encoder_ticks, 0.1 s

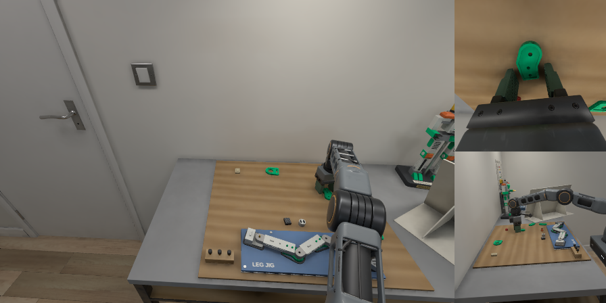R joints 17 64 39 0 77 -31, 664 -190 20, 0 0 -100, -23 97 0, 49. Torso joints 356. Base. Camera 28 173 622, 82 6 -57, 7 -100 0
2246,2773,2491,2047,2928,1696,49,356,0,0,2048

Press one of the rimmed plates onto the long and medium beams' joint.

2246,2773,2491,2047,2928,1696,9,356,0,0,2048
